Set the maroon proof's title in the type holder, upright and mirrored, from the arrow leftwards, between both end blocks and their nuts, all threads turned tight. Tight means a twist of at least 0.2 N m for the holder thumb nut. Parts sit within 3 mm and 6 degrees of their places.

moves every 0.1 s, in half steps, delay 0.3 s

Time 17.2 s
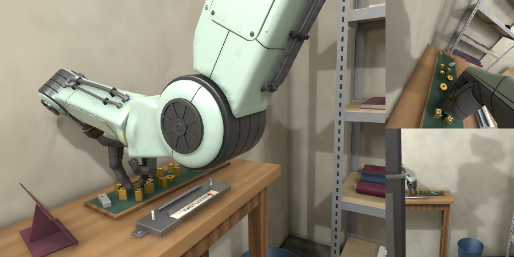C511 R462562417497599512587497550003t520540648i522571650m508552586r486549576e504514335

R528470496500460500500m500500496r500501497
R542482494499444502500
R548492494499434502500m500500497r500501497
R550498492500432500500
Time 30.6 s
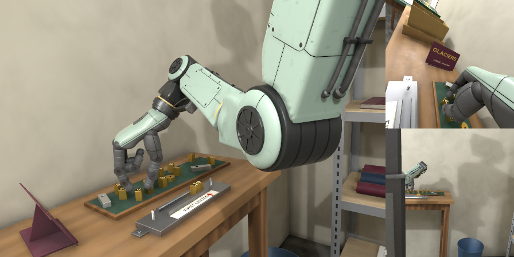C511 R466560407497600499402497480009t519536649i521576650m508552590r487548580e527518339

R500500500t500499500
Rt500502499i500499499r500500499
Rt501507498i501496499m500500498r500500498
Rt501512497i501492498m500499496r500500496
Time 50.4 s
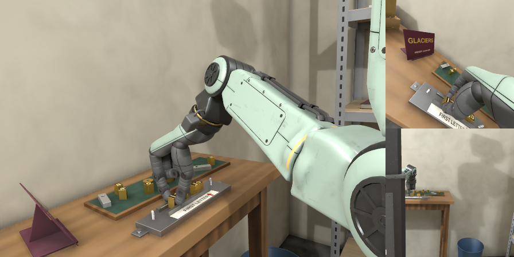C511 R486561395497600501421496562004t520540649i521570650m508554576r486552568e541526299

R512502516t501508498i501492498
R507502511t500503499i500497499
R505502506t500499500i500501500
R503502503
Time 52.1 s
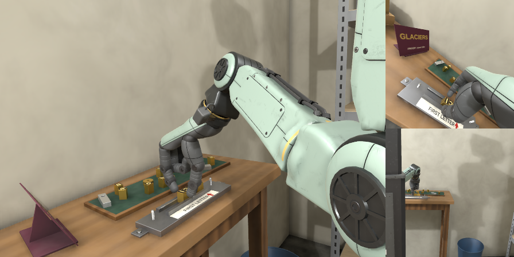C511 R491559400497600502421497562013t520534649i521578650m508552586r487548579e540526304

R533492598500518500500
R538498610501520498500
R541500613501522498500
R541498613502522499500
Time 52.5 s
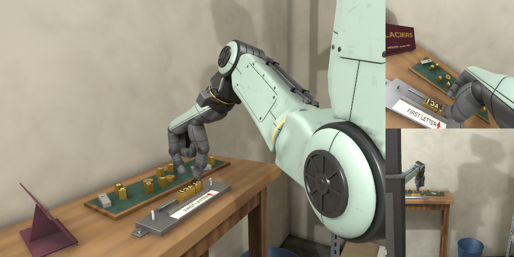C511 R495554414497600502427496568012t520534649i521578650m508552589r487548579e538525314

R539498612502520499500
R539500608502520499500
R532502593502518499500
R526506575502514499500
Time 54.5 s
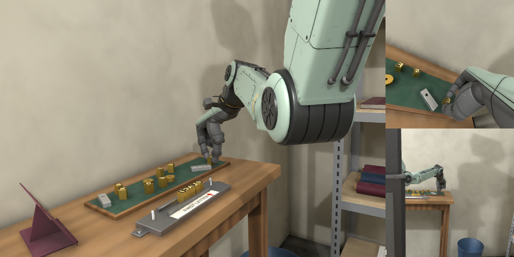C511 R509562461499600503450497586006t520538649i521574650m508552590r487548579e536514350

Rt500508497i501493497m500500497r500500497
Rt501512496i502490496m500500496r500500496
R500492500m500500496
R500482500t501511497m500500496r500500497
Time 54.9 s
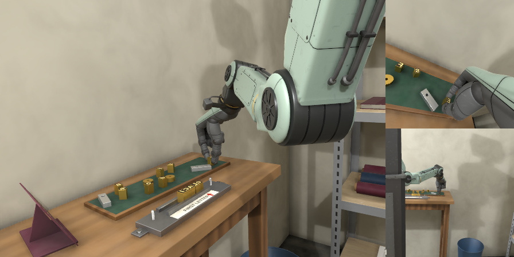C511 R509562461499600503450497586005t520538649i521571651m508552590r487548579e536514350

R499470496i501490497m500500496r500500497
R495462488500498500500m500500496r500500497
R487464467500494500500m500500496r500501497
R480474442500490500500m500500496r500501497
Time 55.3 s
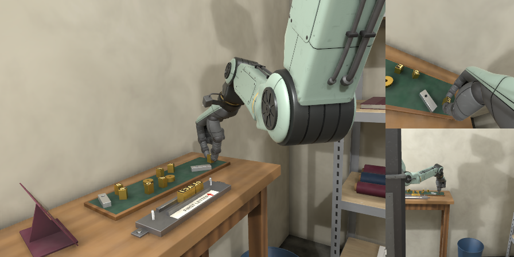C511 R509560461499600503450497586003t519540648i522571650m508553584r487548575e536514350

R473486415500488500500
R467494396500486500500m500500497r500501497
R464500389498482501500
R463502388498482501500m500501498r500501498
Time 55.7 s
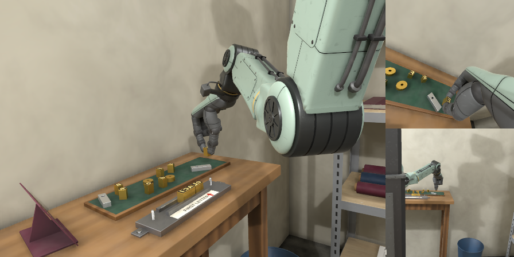C511 R506553451499600504445496584003t519540648i521571650m508553579r487549571e536516345

R463502388498482499500
R463502388498482499500m500501499r500502499
R464504391498484501500
R467506396498484501500
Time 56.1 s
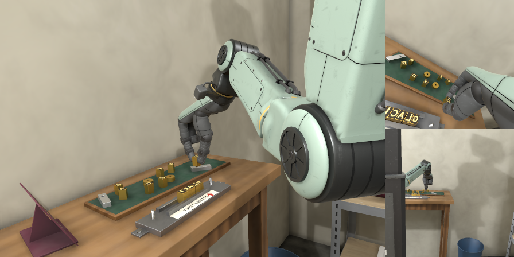C511 R498552427498600504435496576003t519540648i521571650m508553577r487550568e536523327

R472508414498486501500
R479510437498490499500
R488512463498494499500
R493510481
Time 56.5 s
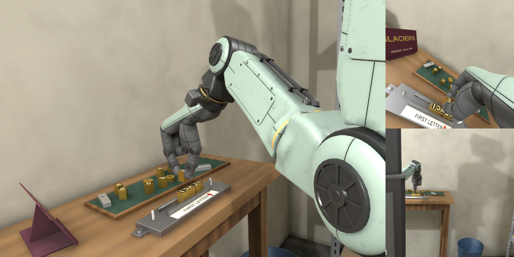C511 R490553404498600503427496568004t519540648i521571650m508554576r487552568e539526309

hold
hold
hold
R500506500499500502500
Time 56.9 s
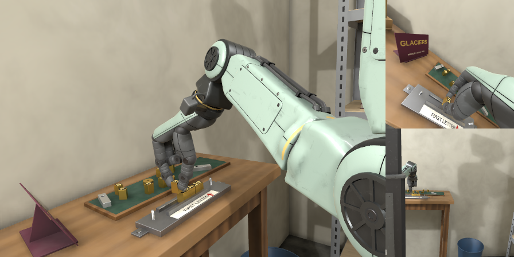C511 R488555397498600503424497565004t519540648i521571650m508554576r487552568e541526302

R501514498501502502500
R501520496501504502500
R501524498
R502524501
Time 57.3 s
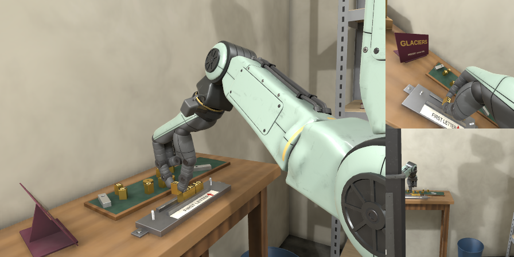C511 R488556397497600502424496565004t519540648i521571650m508554576r487552568e541526301

R503518503t501508498i501492498
R503510503t500503499i500497499
R501504502t500499500i500501500
hold
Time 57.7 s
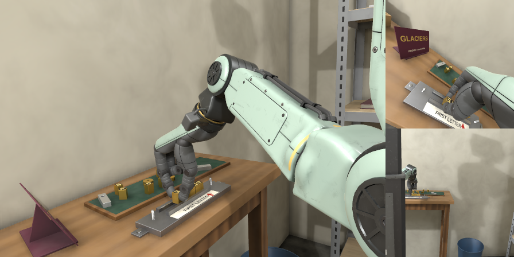C511 R488561396496600503425495566004t519540648i521571650m508554576r487552568e542526299

Rt500499500
Rt500498500i500501500
Rt500496500i500503499
Rt500495500i499503499
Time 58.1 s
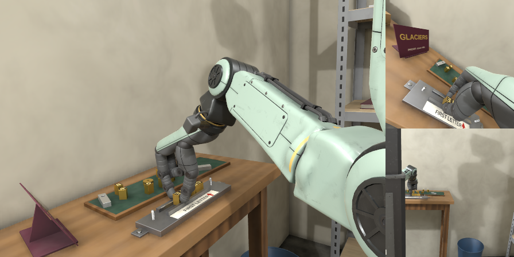C511 R488562397496600503425495566005t519540648i521573650m508554576r487552568e542526299

Rt500495501
Rt500496500
R500492500t500499500
R500484500t500501500m500500501r500499501
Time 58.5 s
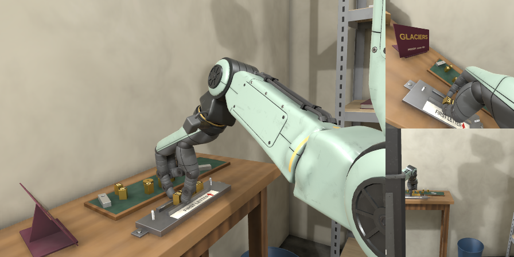C511 R488562397496600503425495566009t519537648i521575649m508554576r487552568e542526299

R493474504500494500500m500498505r500498505
R481468509500486500500i500501501m500499504r500497508
R458472521500472500500m500499509r500497508
R436480533498458499500m500501506r500499506
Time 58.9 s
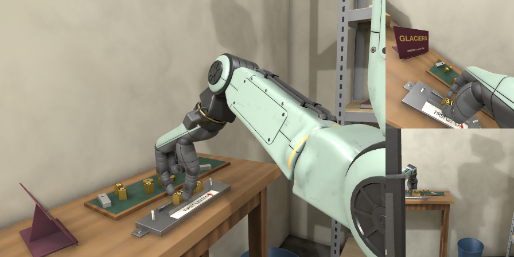C511 R488560397496600503425495566012t519534648i521577649m508554577r487552568e541526299

R421490539498448499500m500500504r500500504
R414498543500442500500m500500503r500500503
R420500538500446500500m500500503
R432502532500454500500
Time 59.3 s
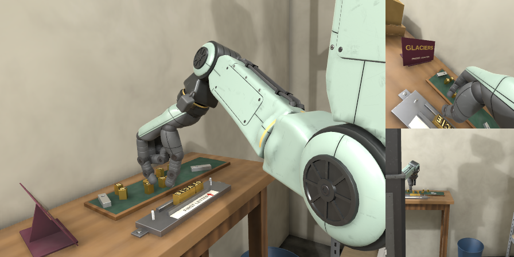C511 R477554402496600502411496545012t519535648i521578650m508553585r487549577e537525312

R454504522500470500500m500500503
R476504511500484500500
R491502503
hold
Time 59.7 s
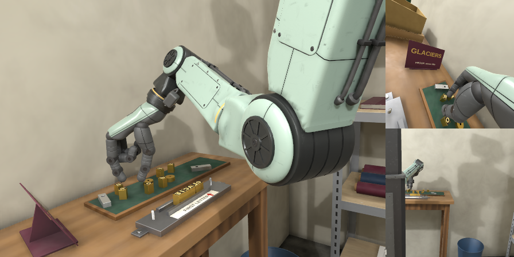C511 R461555410497600500400497509011t519535648i521578650m508553588r487548579e527520334

R500500500499500502500
hold
hold
R497506497
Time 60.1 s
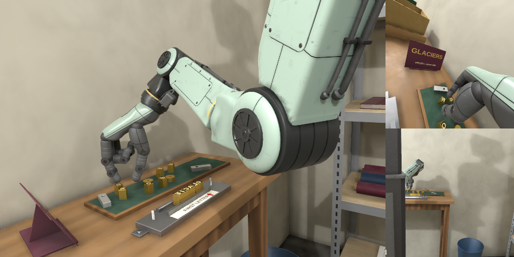C511 R459555411497600500400497504011t519535648i521578650m508552590r487548579e525518338

R489514495
R487522494
R489528495i500498500
R493526496t500504500i500495500
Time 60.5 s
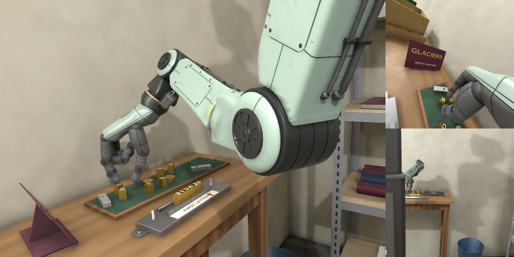C511 R458556410496600500400496504011t519535648i521578650m508552590r487548579e525518338

R499518498i500494500
R500508500t500504500i501494500
Rt500504500i501494500
Rt500501500i500497499
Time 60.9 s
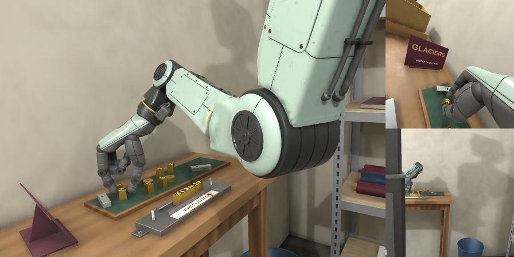C511 R456562410497600500400497504008t519537648i521575650m508552590r487548579e525519337

Rt501505499i501494498m500500498r500500499
Rt501509497i502490496m500499496r500500496
Rt501511496i502489496
R501494498t501512497i502488497m500500496r500500496
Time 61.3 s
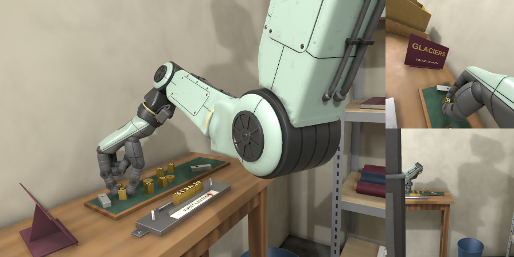C511 R456562410496600500400496504005t519538649i521571651m508552590r487548579e525519337

R501484498i501489497m500500496r500500497
R505470497500504500500m500500496r500500497
R512460495500508500500m500500496r500501497
R534464483500522500500m500500496r500501497
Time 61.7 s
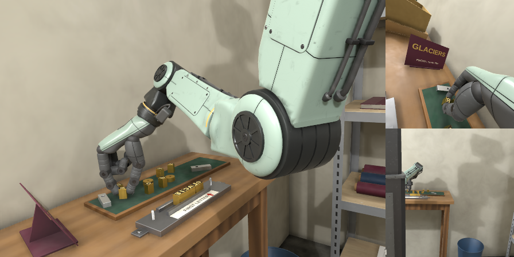C511 R456561409496600500400496504003t519539648i522570650m508552585r487548575e525519337

R559472470500538500500
R578486457500550500500m500500496r500501497
R588496451500556500500
R585504453501554498500
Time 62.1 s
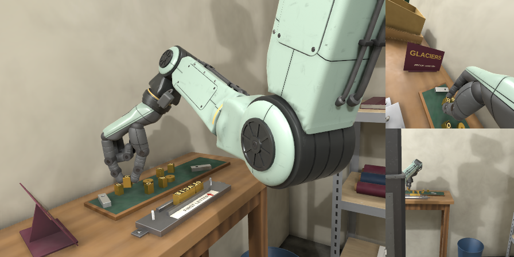C511 R462554407496600501401496517003t519539649i521570650m508552580r487549571e527520333

R572510461499548498500m500502498r500501498
R552512472499534498500
R529512486501520498500
R512510495
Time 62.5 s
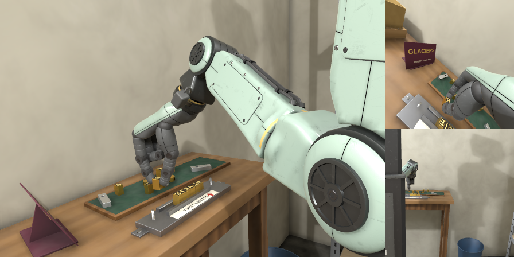C511 R480553397496600502416496554003t519539649i521570650m508552577r487550569e538526310

R502504499
hold
hold
R502506501498502501500
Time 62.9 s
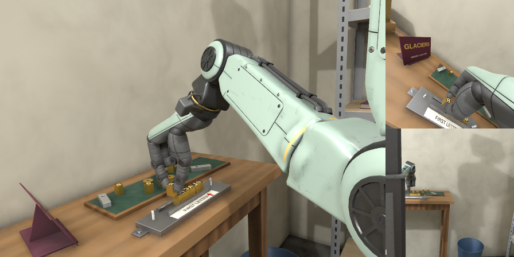C511 R486555394497600503424496564004t519539649i521570650m509554576r487551567e541526300

R502514501
R500520500498502501500
R500524500499502502500
R502522501
R502518501t501509497i501491497
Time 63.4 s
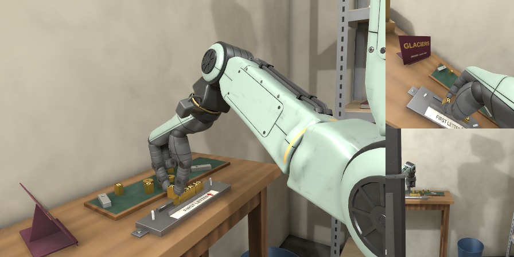C511 R486557394497600501424497565004t519539649i521570650m509554576r487551567e541526300

R501510502t500503499i500497499
R501504502t500499500i500501500
R501502502
Rt500499500i500501500
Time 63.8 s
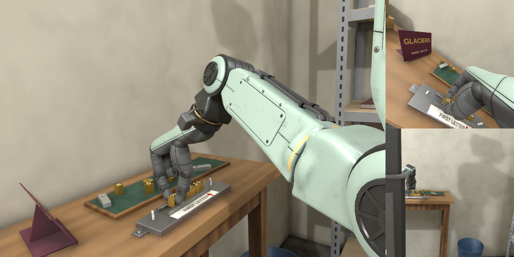C511 R486561394496600501425496566004t519539649i521570650m509554576r487551567e542526299

Rt500499500
Rt500496500i500503500
Rt500494500i499507499m500498503r500499504
Rt500493500i499508499m500499505r500498507
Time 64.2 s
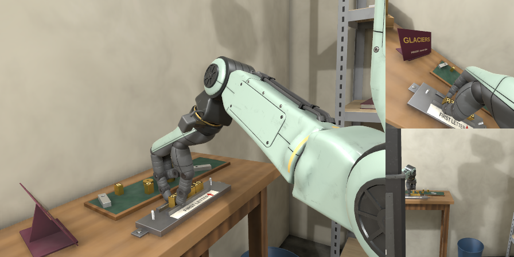C511 R486562395496600501425496566006t519538649i521572651m509554576r487551567e542526299

Rt500496500i499504500m500499510r500498509
Rt500501500r500499507
R500492500t500503500i500498500m499500504r500499505
R499484502t500503500m499500503r500500503
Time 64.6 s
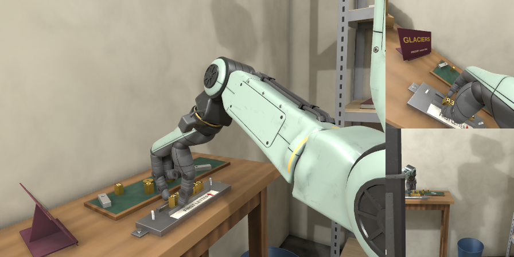C511 R486562395496600501425496566014t519533649i521578650m509553578r487550571e542526299

R500476508500498500500
R501470519500494500500m500500503r500500501
R497472543500490500500m500500503
R496478570500484500500
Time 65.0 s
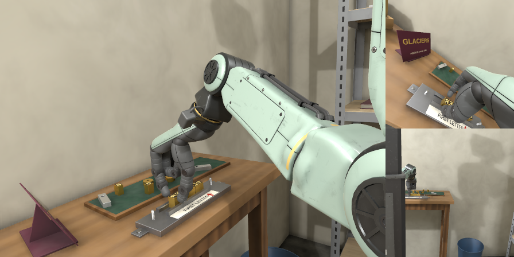C511 R486560395496600501425496566012t519534649i521578650m508552586r487549579e542526299

R495490593500478500500
R495496607501474498500
R494498609501472498500
R495498607502474501500
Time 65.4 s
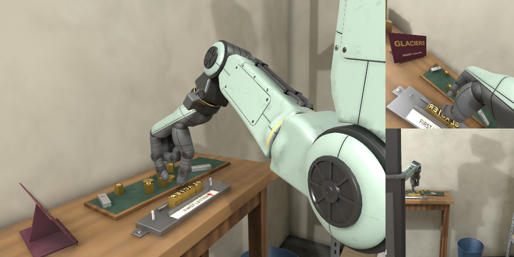C511 R485554406496600501418496558012t519534649i521578650m508552589r487548579e538525311

R497500601502476501500
R495500594502478501500
R496500584502480501500
R497502572502482499500
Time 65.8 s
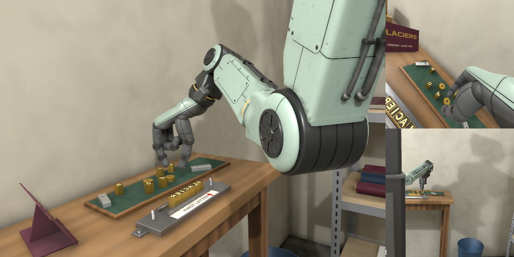C511 R484554431496600500408497540012t519534649i521578650m508552589r487548579e533519338

R497504551502488499500
R498504529502494501500
R499504510
hold
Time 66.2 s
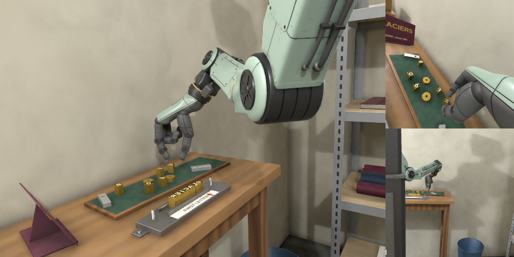C511 R483555448497600500403497525012t519534649i521578650m508552589r487548579e531508360

R500500500
hold
hold
R496504499
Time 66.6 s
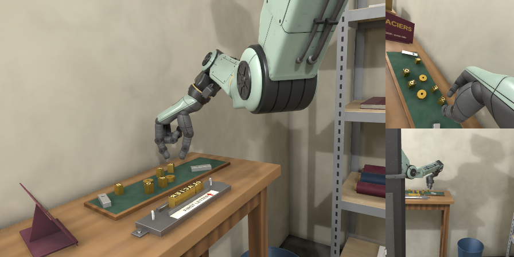C511 R483555451497600500403497523012t519534649i521578650m508552589r487548579e530505364

R490510497
R487520494
R487528494
R490526497502502501500t500503500i500497500
R496518499t500505500i500496500
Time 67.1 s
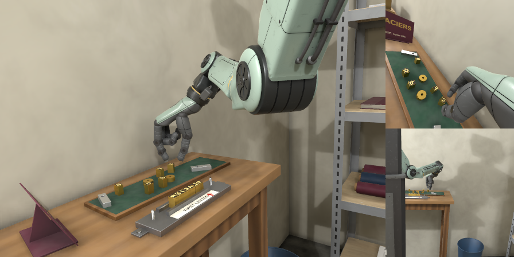C511 R482557451496600500403496524012t519534649i521578650m508552589r487548579e530505364

R500510500500500500500i500496500
Rt500504500i501495500
R500500500t500504500i501495500
Rt500504500
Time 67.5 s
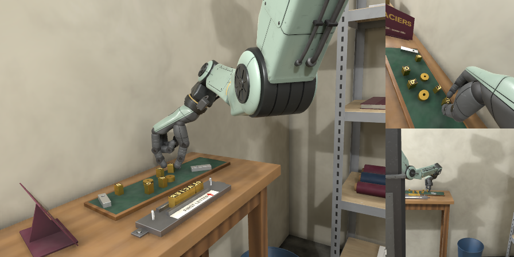C511 R480562450496600501403496524007t519537649i521575650m508552589r487548579e529506362

Rt500503499i500497499
Rt501508497i501493497m500500497r500500497
R500496500t501512496i501488496m500500496r500500496
R500488500i502489496
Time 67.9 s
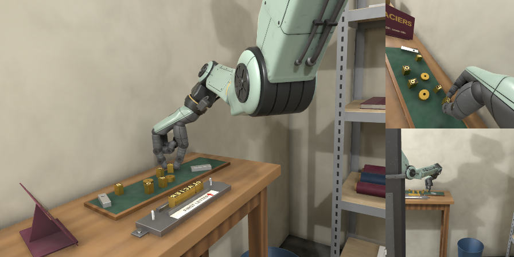C511 R480562450496600501403496524004t519539649i521572651m508552589r487548579e529506363

R502474501500502500500t501512497i502488497m500500496r500500497
R502464499500506500500m500500496r500500497
R509462497500520500500m500500496r500500497
R521470494500538500500m500500496r500501497
